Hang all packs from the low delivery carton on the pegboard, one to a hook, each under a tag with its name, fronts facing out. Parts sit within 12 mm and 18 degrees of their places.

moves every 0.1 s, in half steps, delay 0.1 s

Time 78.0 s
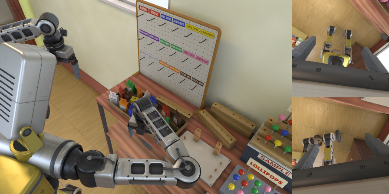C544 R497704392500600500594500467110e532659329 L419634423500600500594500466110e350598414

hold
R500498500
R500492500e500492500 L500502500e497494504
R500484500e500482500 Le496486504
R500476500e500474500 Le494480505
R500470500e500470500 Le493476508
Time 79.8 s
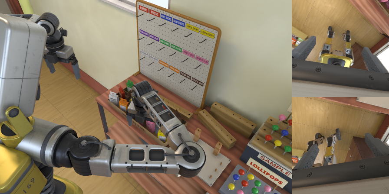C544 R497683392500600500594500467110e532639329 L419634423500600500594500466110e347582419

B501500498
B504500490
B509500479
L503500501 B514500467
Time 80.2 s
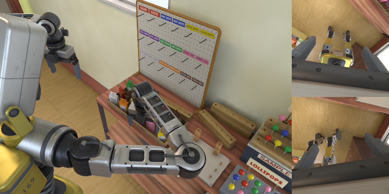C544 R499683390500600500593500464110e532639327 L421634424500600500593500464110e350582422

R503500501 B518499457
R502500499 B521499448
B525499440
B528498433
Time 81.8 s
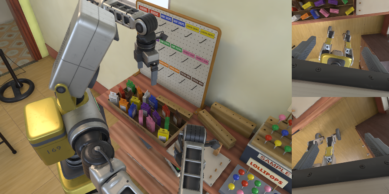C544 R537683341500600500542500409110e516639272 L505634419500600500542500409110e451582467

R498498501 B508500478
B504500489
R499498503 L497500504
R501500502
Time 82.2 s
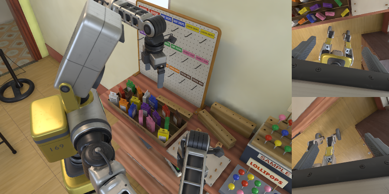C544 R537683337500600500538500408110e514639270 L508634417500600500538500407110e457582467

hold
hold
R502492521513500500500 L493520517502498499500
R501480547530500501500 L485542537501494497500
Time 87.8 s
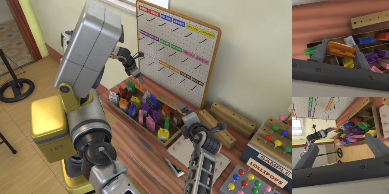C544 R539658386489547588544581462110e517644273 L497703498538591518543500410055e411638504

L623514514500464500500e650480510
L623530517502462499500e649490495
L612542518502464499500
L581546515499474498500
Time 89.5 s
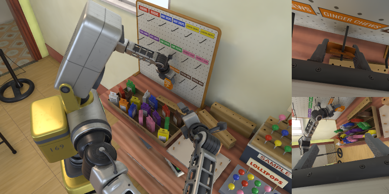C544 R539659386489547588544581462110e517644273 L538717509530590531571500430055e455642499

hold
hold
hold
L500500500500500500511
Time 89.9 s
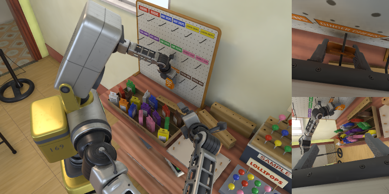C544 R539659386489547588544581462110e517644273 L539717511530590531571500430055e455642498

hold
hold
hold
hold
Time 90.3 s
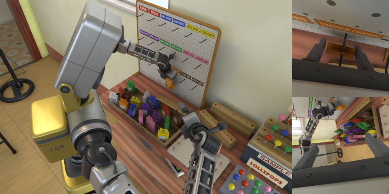C544 R539659386489547588544581462110e517644273 L539717511530590531571500430066e455642498

hold
L486500485
L466498468499502498500
L438496448500518500500e442484522
L419494436500538500500e415482527
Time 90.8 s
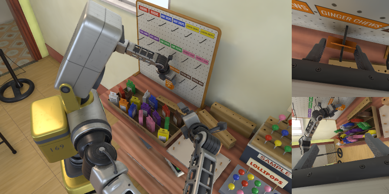C544 R539659386489547588544581462110e517644273 L534717506531590531570500429066e449641501

L406490437498560501500e388488527
L398488448498576501500e371494520
L394486459499582503500e366496509
L394484463501582502500e369500496
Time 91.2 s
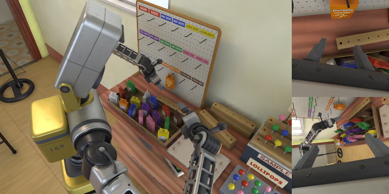C544 R539659386489547588544581462110e517644273 L514715494541590513531500405066e423639505

L396486471500578500500
L397490478498576501500
L396494485498574501500
L394502490500572500500
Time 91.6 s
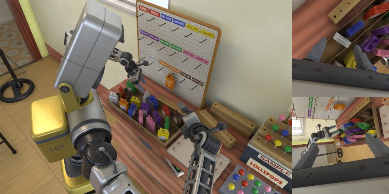C544 R539659386489547588544581462110e517644273 L492712488541590490475500403066e398640500

L411514493500554500500
L445526496500530500500
L476524501
L492512502e498506496
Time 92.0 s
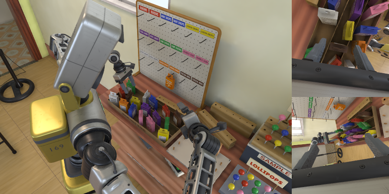C544 R539659386489547588544581462110e517644273 L476716487536590477445501416066e388641496

Le500508500
hold
hold
L503514501
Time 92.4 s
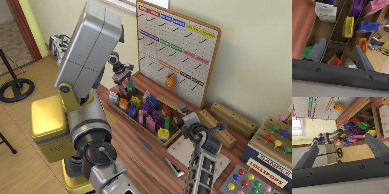C544 R539659386489547588544581462110e517644273 L475716487536590477445500416066e388642495

L503536501
L503554501
L503560501501502502500
L500556500
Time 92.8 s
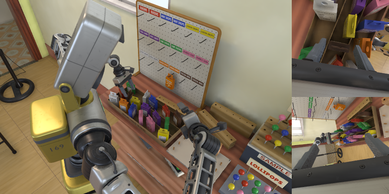C544 R539659386489547588544581462110e517644273 L476723487536590477445500416066e391641497

L500544500500500500500
L498528501
hold
hold
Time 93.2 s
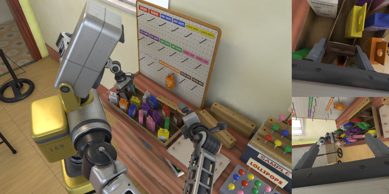C544 R539659386489547588544581462110e517644273 L476733487535591477445500417066e397641500

L502498499500500500487
hold
L500500500
L500500500500500500496
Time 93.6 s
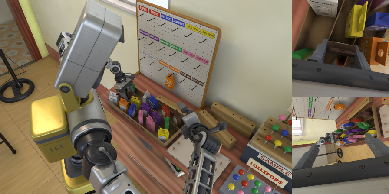C544 R539659386489547588544581462110e517644273 L476733487535591477445500417055e397641500

hold
hold
L500476500
L500446500
L500410500
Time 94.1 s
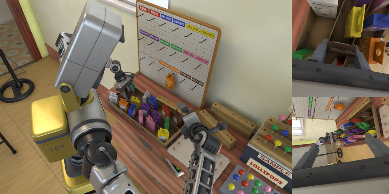C544 R539659386489547588544581462110e517644273 L476728487535591477445500417055e394641499

L502384499
L504380498500498500500
L514392497498494501500
L547420495498476501500
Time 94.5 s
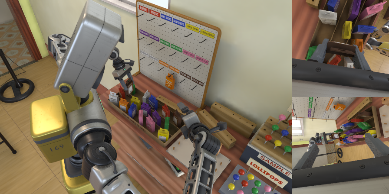C544 R539659386489547588544581462110e517644273 L477704487536591478447500415055e387641495

L581450493500458500500
L608482493500442500500
L621502491500432500500
L624518494500426500500
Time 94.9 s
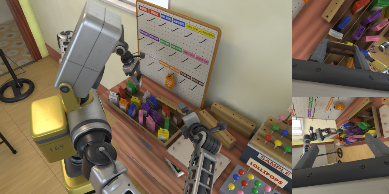C544 R539659386489547588544581462110e517644273 L498698485541591493483500401055e405639502

L625528496501424497500e649490522
L624536498501422497500e663494504
L626540502502420499500e668502488
L624546507500422500500e665512464
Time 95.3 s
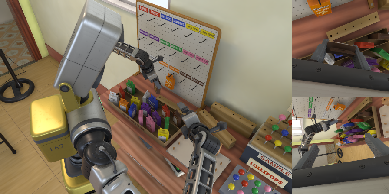C544 R539659386489547588544581462110e517644273 L521704484540591513531500405055e430637505

L620548512499428498500
L597542516502446499500
L568530520502470499500
L535518516
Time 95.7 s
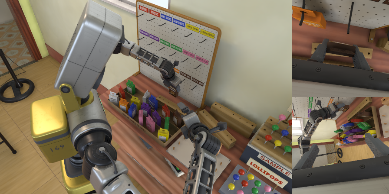C544 R539659386489547588544581462110e517644273 L546713487529591530571500429055e464643494

L512508510
L502502504500500500500
hold
hold
L504504509
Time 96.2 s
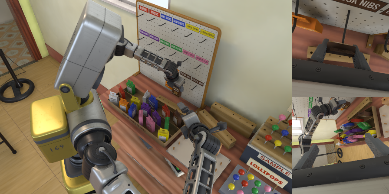C544 R539659386489547588544581462110e517644273 L547714488530591530571500430055e465643493

L513508518
L520512521
L522512522
L523510524
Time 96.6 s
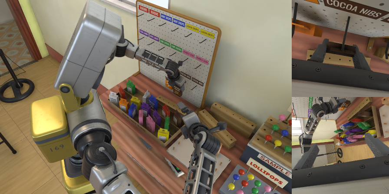C544 R539659386489547588544581462110e517644273 L550716492529591530571500430055e467645491

L522510522501500497500
L514506515
L505502506
hold
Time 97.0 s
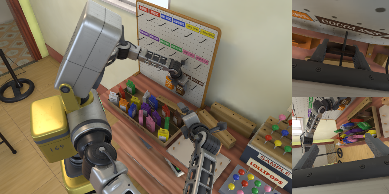C544 R539659386489547588544581462110e517644273 L554718495530590531572500430055e469647490

hold
L500500500501500502511
L500500500
L500500500500500500500
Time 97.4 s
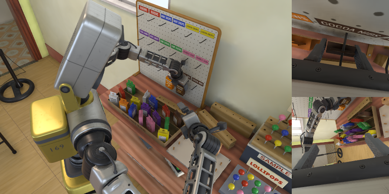C544 R539659386489547588544581462110e517644273 L554718496530590531572500430066e469647489

L500500500
hold
hold
L487486487
L472470471500504500500e474474520
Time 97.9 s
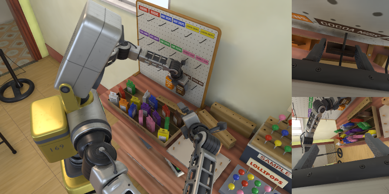C544 R539659386489547588544581462110e517644273 L554717495530590531572500430066e469646490

L450454458500522500500e454464534
L434452448500544500500
L427464452500564500500
R500498500 L428476458498580501500
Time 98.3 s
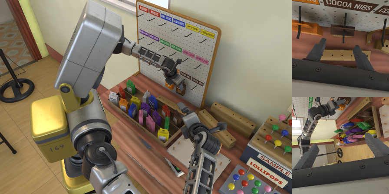C544 R539659386489547588544581462110e517644273 L543708486536590524554500416066e455640499

L427486465499588503500
L426490468499588503500e410492525
L422494470498588501500e415494518
L420500473500588500500e419498513
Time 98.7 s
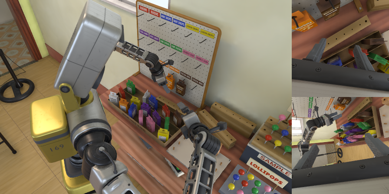C544 R539658386489547588544581462110e517644273 L527705478542591498495500400066e435638504

L419504476500588500500
L418504478500590500500
L415508482500590500500
L414510485500588500500
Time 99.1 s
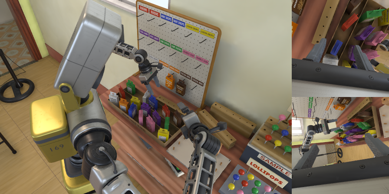C544 R539659386489547588544581462110e517644273 L509706474533590473435500424066e421640505

L414514485501588502500
L414514489500590500500
L413516492500590500500
L412518495500588500500
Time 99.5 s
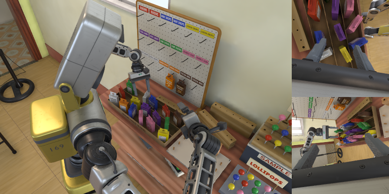C544 R539659386489547588544581462110e517644273 L490708471509591459402500478066e416641505

L409522496501586502500
L410526498500578500500
L424528500500554500500
L445526501500528500500
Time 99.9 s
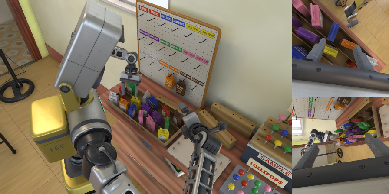C544 R539659386489547588544581462110e517644273 L474713470487591460405500531066e413641504

L471518501
L491506500
hold
hold
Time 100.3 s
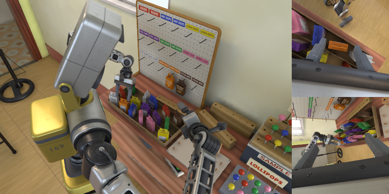C544 R539659386489547588544581462110e517644273 L466716471482591462410500543066e409642503

L502524499
L501548497500498500500e521504505
L501560497
L502558499500498500500
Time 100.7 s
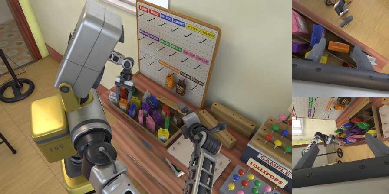C544 R539659386489547588544581462110e517644273 L466723470482591461409500542066e413643504

L500552500
L500538500
L500520500
hold
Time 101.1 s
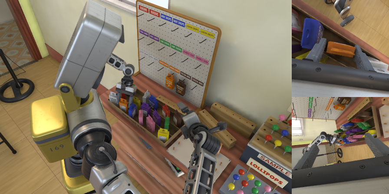C544 R539658386489547588544581462110e517644273 L466732470482590461409500542066e416645504

hold
L498500501500500500487
hold
L500500500
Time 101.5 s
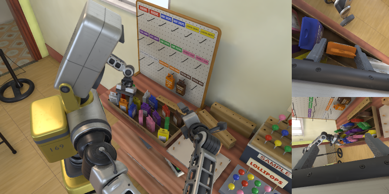C544 R539658386489547588544581462110e517644273 L466733470482590461409500542055e416645504

L500500500500500500496
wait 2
L500476500
L500448500
L502412499
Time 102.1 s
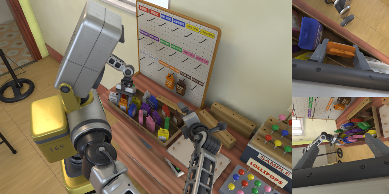C544 R539659386489547588544581462110e517644273 L466730470482591461409500542055e414644504

L503388501500496500500
L511390508500484500500
L522406513500466500500
L537432524499442503500
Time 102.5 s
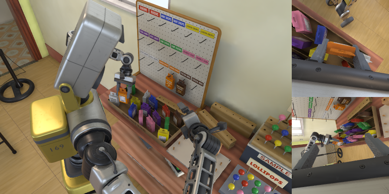C544 R539658386489547588544581462110e517644273 L467710471485591461407500537055e407641503

L548452534498422501500
L556470541500414500500
L559480547500412500500
L561488550500412500500
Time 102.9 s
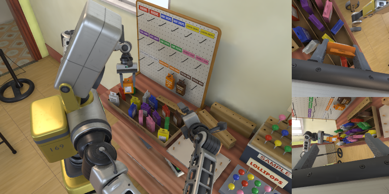C544 R539658386489547588544581462110e517644273 L478698478509591459402500478055e402639502

L559494551500412500500
L559500551502412499500
L558506554502412499500
L556510555500412500500
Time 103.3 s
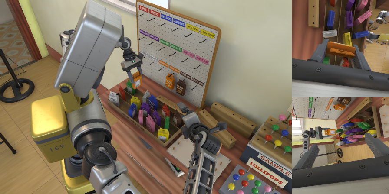C544 R539658386489547588544581462110e517644273 L490697488530591470430500429055e402639501

L555514555500412500500
Re502500499 L552518555500412500500e536496509
L549520554500410500500e547496513
L546524553502410499500e553498512
